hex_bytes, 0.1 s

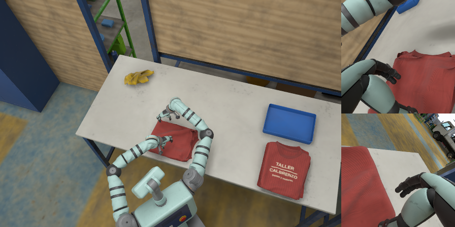R -217 1901 1067, 2 100 0, -100 2 -9, 59, tips 13 4 105, 18 75 106, 3 75 105. L -200 1895 873, 0 100 1, -72 1 -69, 59, tips 12 -4 104, 18 -75 105, 4 -75 105. Base. Camera 2877, -8 86 51, 100 9 0

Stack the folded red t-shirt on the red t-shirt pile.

7E281F80E7F98038363AF8008008007F48168007FF8178007C38298037F980774B3B28008008008017E9800800800800800800800
